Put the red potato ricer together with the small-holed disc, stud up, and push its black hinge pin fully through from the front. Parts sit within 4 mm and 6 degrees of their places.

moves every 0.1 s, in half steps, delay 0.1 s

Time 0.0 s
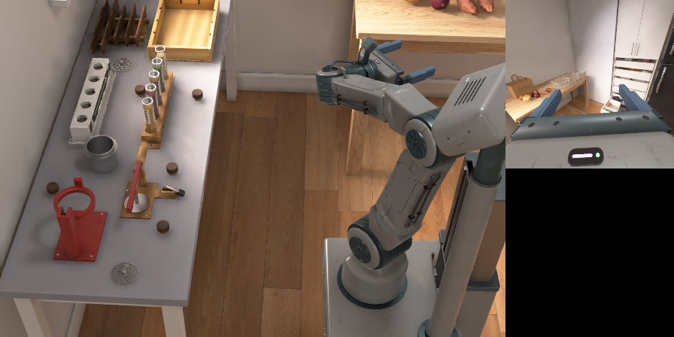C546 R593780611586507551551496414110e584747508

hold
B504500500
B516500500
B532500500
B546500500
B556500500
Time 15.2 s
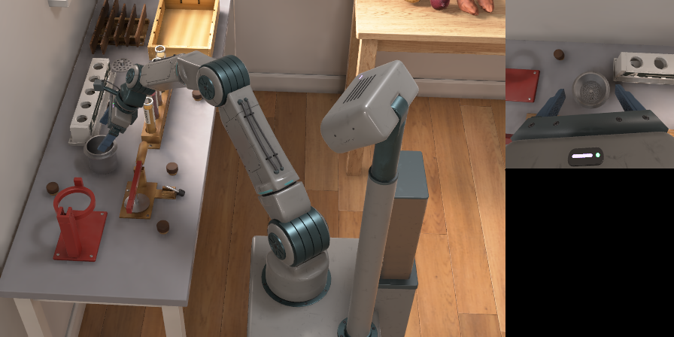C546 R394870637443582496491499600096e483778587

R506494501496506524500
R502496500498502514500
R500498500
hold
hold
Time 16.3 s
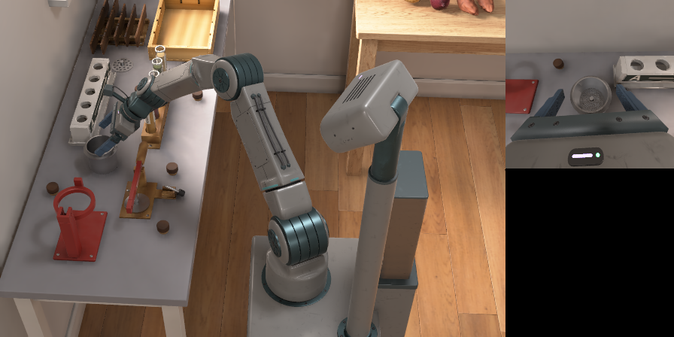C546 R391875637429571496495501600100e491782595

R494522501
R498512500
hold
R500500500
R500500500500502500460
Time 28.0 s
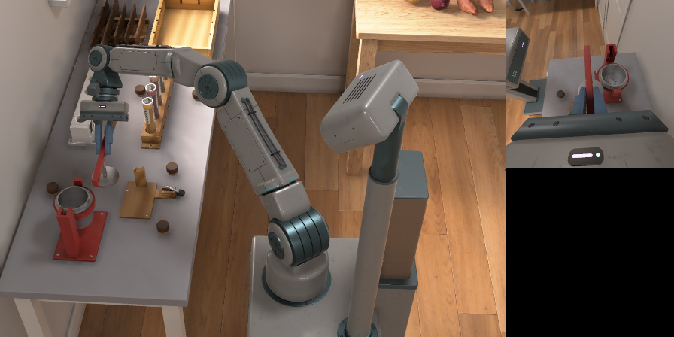C546 R406843593497570429400500505012e480783589

R427494450500502500500
R441520460
R465536478
R485534492
R498522500
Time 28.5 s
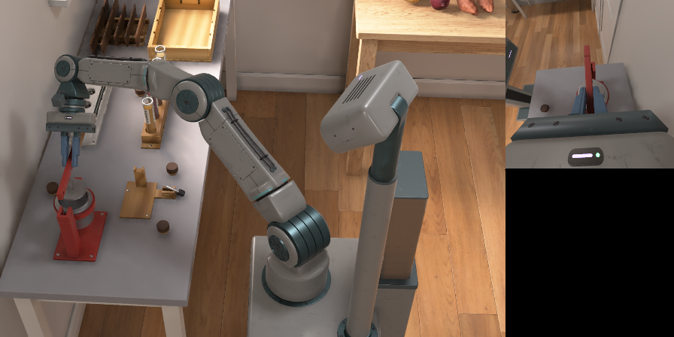C546 R387842580497570429400500505012e468789585

hold
R502498500
hold
hold
R502506502
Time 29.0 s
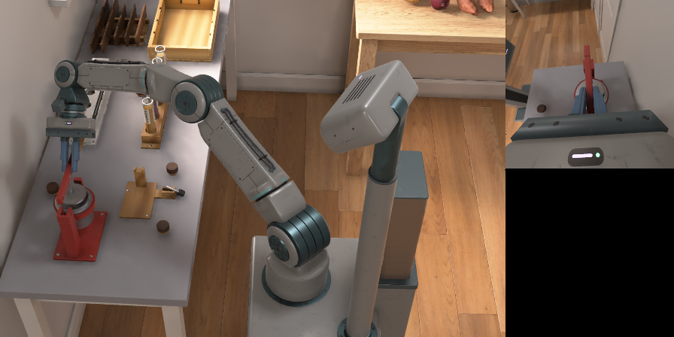C546 R387845580496570429400500505012e468790585

R502514502
R502524502
R500528500
R500528500
R500522500e502512511
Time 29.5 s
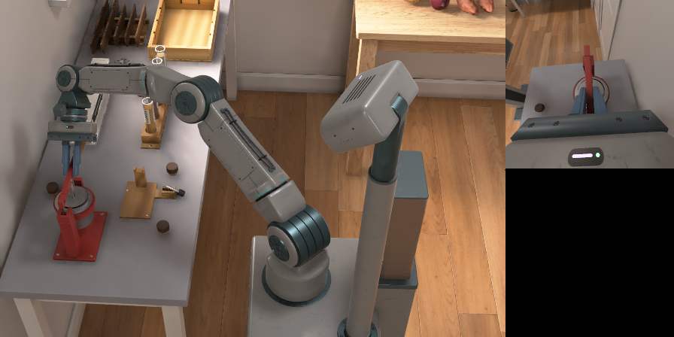C546 R387849580496570429400500505012e468791586

R502512500e503508509
hold
hold
hold
R500498500
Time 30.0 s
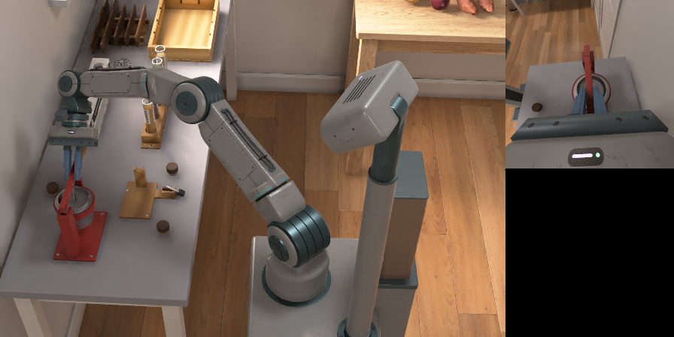C546 R387853580496570429400500505012e468793587

R500502500
R500506502
R500512502
R500514502
R500516498
R500518498
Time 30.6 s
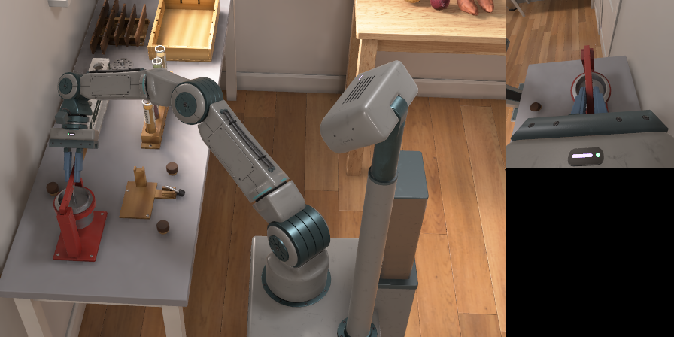C546 R387855580496570429400500505012e468794587

R500518498
R500516500
R500510500
hold
hold
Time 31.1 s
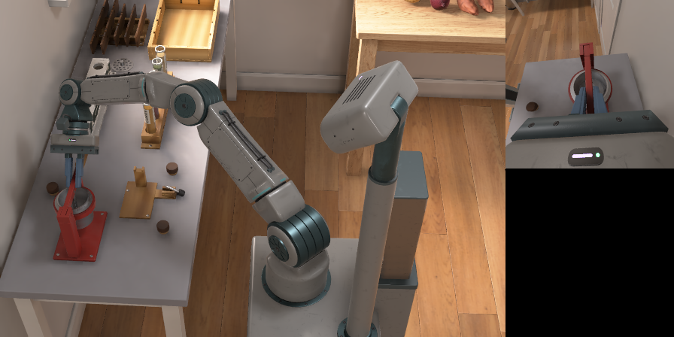C546 R386859580496570429400500505012e467795588

hold
R500500500500500502524
hold
hold
hold
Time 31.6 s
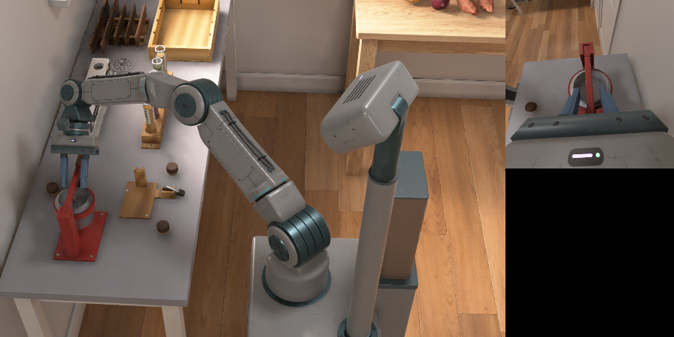C546 R386860580496570429400499505036e467795588

R500490500
R502470500
R504446501500504500500
R508426501500512500500
R517434507500522500500
R532466513500530502500
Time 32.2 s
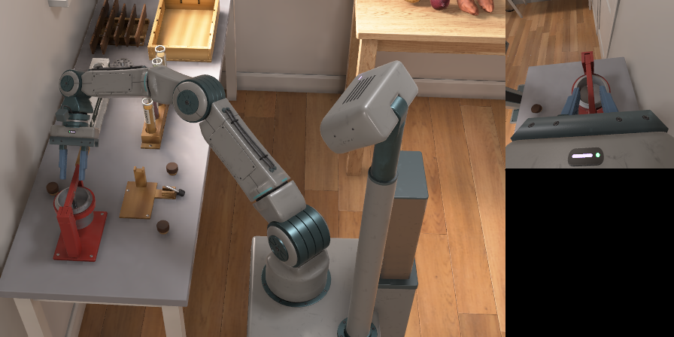C546 R387852580494570429400499507036e470790587

R546504519498536502500
R553526521498538500500
R555536523500538500500
R555540523500538500500e569460501
R557540525500538502500
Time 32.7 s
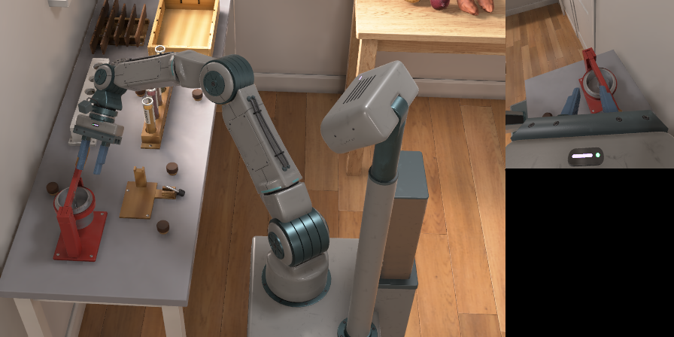C546 R398850584472569434408499538036e487775586

R557540523500538502500
R557540523500538502500
R557540523498536500500
R557538525498536500500
R557538525500538502500
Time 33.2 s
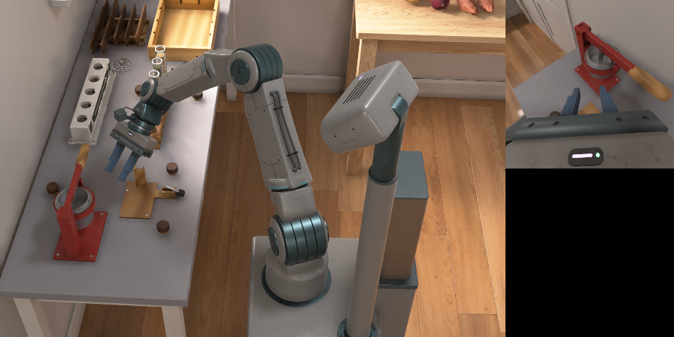C546 R412860591451568446425498566036e502768585

R557538523500538502500
R559540526500538500500
R559540526500536500500
R559540526500536500500e559504513
R561540526498538502500e564510518
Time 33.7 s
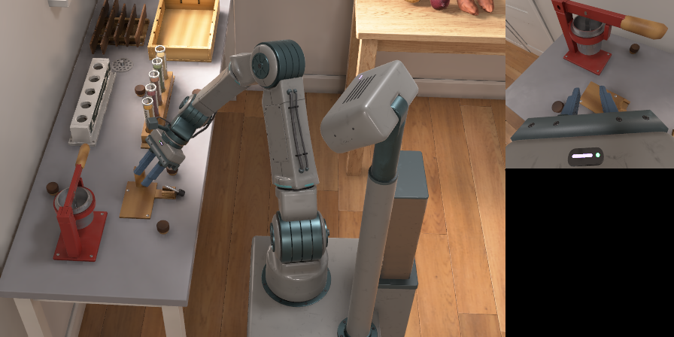C546 R426870597435568465451498587036e514765585

R561540526498538502500e566514521
R559540526498538502500e571520523
R559540526500536502500
R559540526500536500500
R557538523500534500500
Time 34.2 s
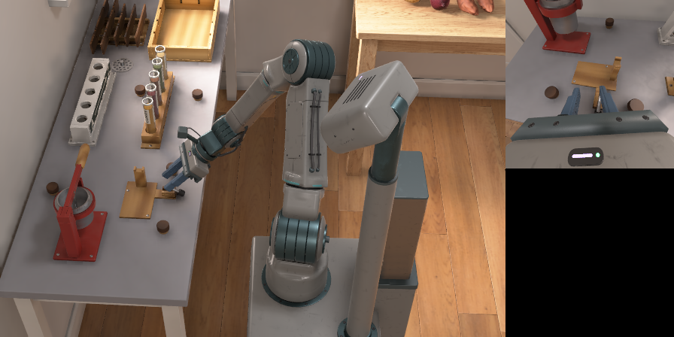C546 R441880604426566487482499598036e532770591

R548530518498528500500
R537522512498520502500
R519512507500514500500e498498498
R507506505e498498500
Re498500500
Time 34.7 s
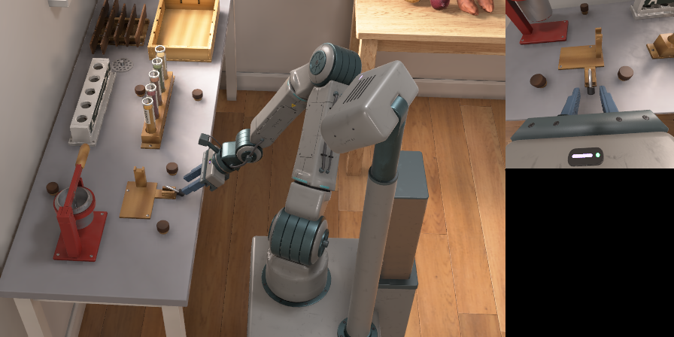C546 R452887608425566504505500600036e545776595

hold
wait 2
R500500500
hold
R500502500
hold
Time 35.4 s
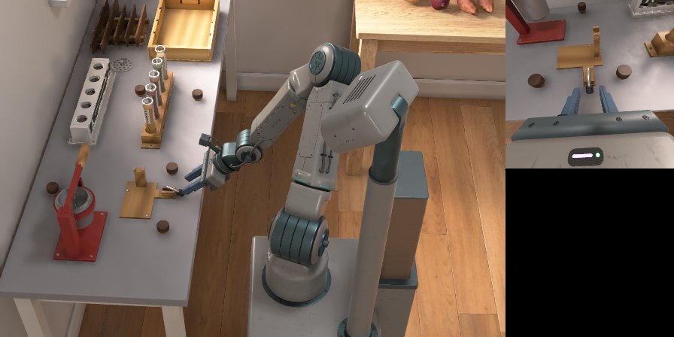C546 R452887609425566504505500600036e545776595

hold
hold
R492516499
R484530499
R482538501
R488530502
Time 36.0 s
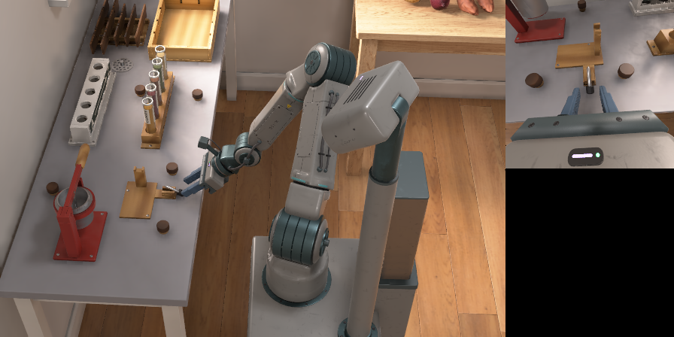C546 R450891608425566504505500600036e541777597

R494522499
R498514500
R500508500
hold
hold
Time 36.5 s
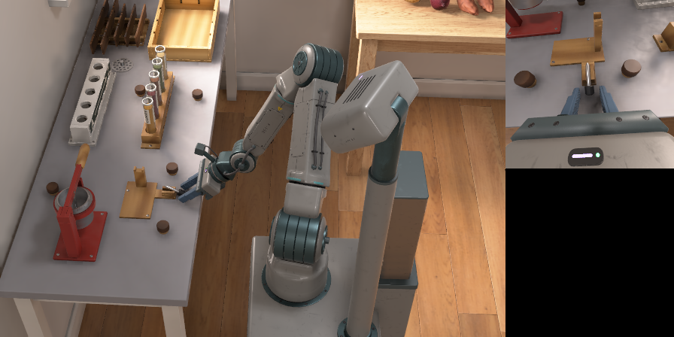C546 R449896609425566504505500600037e536780600

R500502500500500500464
hold
hold
hold
hold
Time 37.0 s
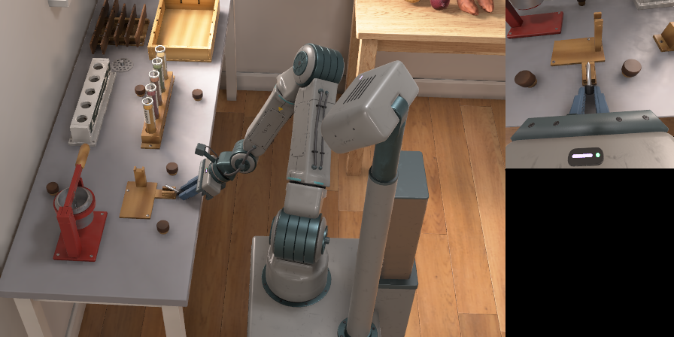C546 R449896609425565504505500600016e536780600

hold
R500490502
R500480502
R500474500
R499474496500500498500e513484484
R490474484499500494500
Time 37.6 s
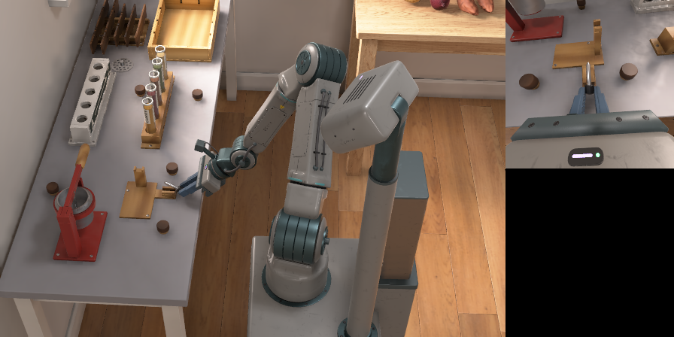C546 R449892609425566504506500600016e538778598

R480474473498500488500
R465470454498500477500
R457466440499500469500
R450460429499500465500
R447458425497500467500
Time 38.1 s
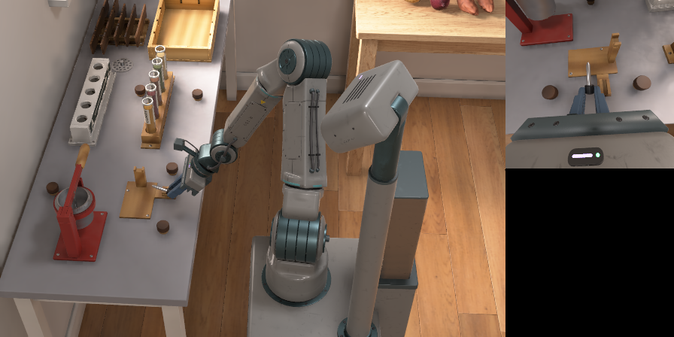C546 R442885598438578503505500600016e528766588

R445456426496500471500
R445456424498500475500
R443454424499500482500
R441452424500500486500
R441452426500500488500e462484460
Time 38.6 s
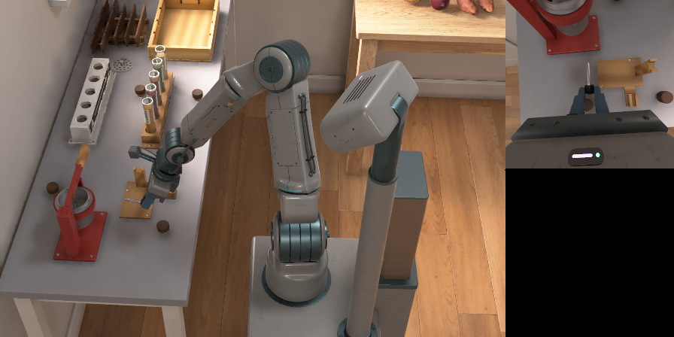C546 R428873579456590502506500600016e515757574

R441454424498500488500e461488463
R441454424498500489500e462494472
R443454428498498489500e463498478
R446462443499498492500e461504488
R450474458
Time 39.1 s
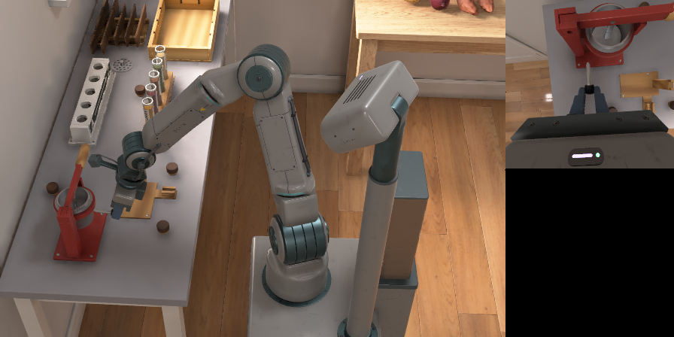C546 R413861560466594501505501600016e506754565

R455488479500500498500
R462496494
R477498502
hold
hold
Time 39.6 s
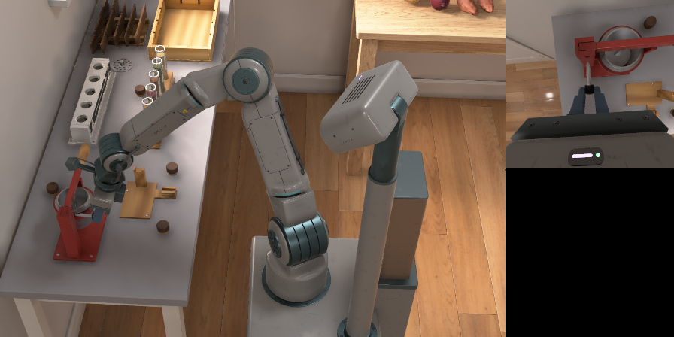C546 R404859556468595501505501600016e498757566

R500500500
hold
R496500499
R488500500500498500500
R484502501
R481500503
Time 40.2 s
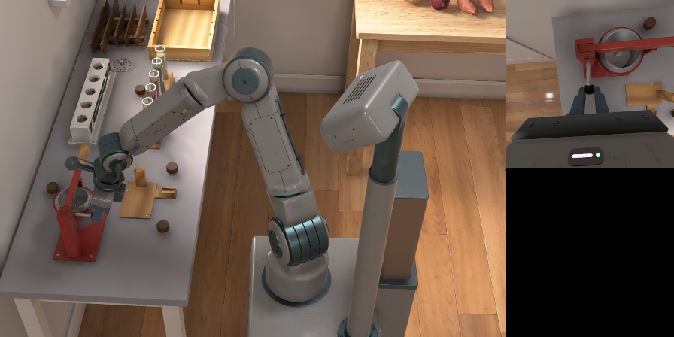C546 R403859556468595501504501600016e497757566

R482500501
R480500501
R477500502500500500500
R469498503
R465500503
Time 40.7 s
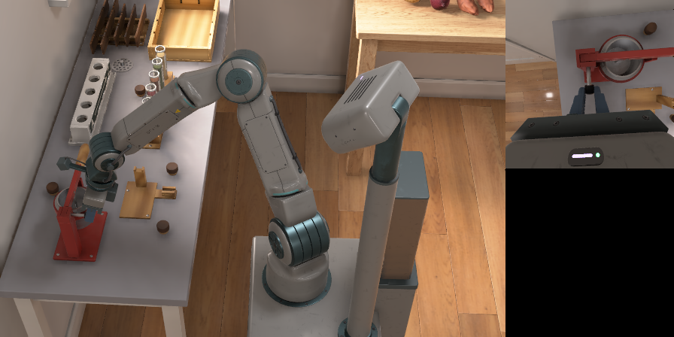C546 R399859556468595501504501600016e493760568

R465500503
R465500503
R467500503
R471500502
R482500501
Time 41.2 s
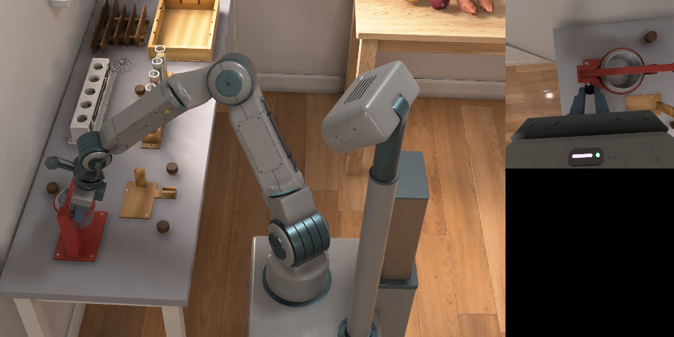C546 R392859557469595501504501600017e488763570

hold
hold
R494500501
R498500500500500502516
hold
hold
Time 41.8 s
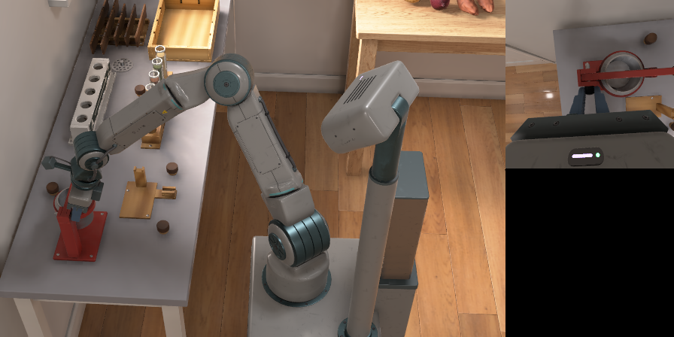C546 R391859557469595501504501600018e487763570

hold
R504498501
R518500501
R533498499499500504515
R545488497500500512500
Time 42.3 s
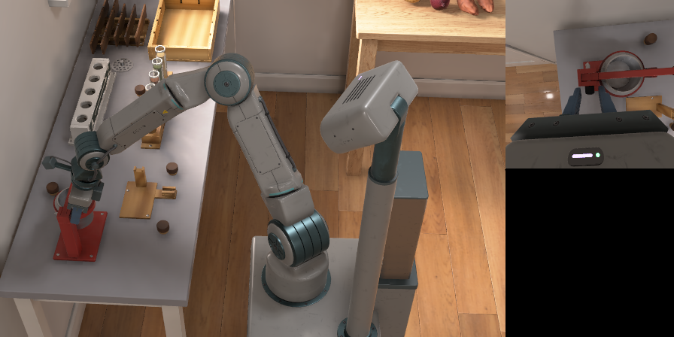C546 R392859557469595500504501600033e488763570

R549478496503500521533
R547470495502500529500
R543466497501502533520
R540466500501502533500
R539466498503500533516e573470447
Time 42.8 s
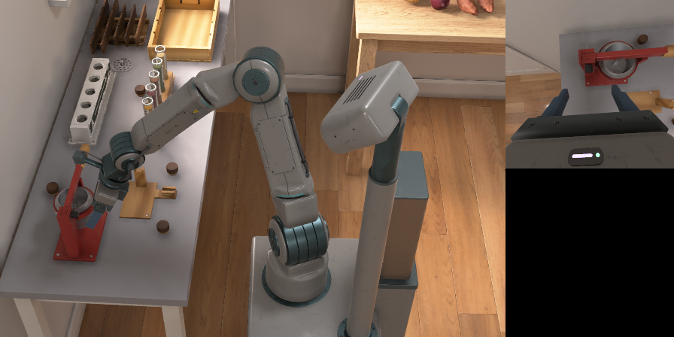C546 R404854556451587502504501600087e505753560

R537468498503500531500e566478454
R535470499502500529507
R527478498501500520500
R516486501500500514500
R508494501
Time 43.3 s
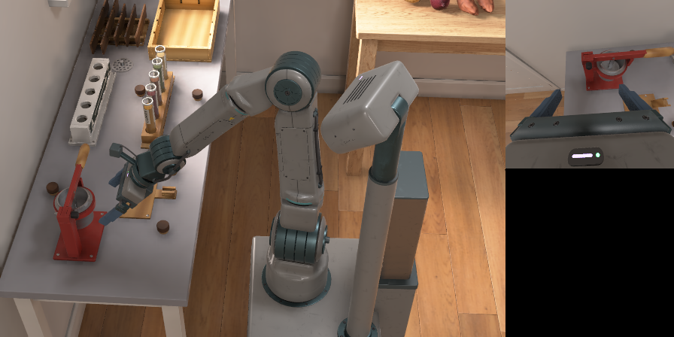C546 R412846556432573503505500600110e520747547

hold
hold
hold
hold
hold
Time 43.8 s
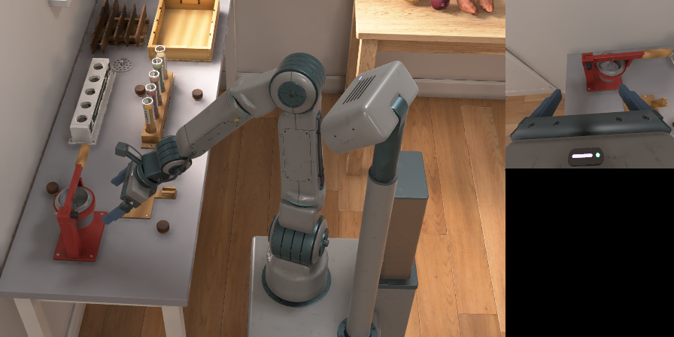C546 R414845556429570503505500600110e522746546

hold
hold
hold
hold
hold
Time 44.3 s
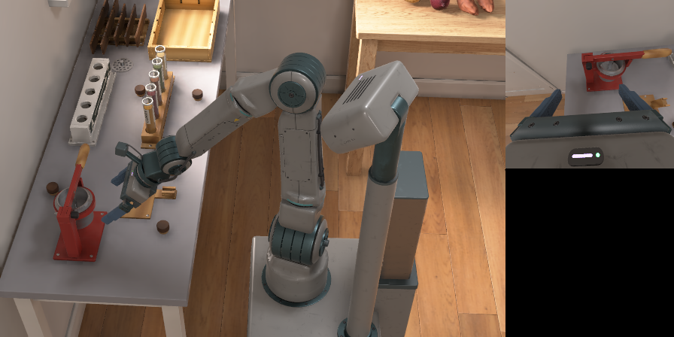C546 R414845556429570503505500600110e522746546

done
